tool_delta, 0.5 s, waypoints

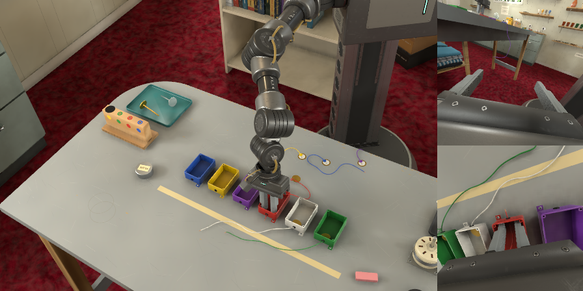R 46 1191 843, 0 98 -22, -82 13 56, 20. L 675 1317 1088, -99 13 7, 7 3 100, 110. Camera 2062, -6 73 68, 100 8 0

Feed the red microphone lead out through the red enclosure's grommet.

R503500482500500500499 L500500500
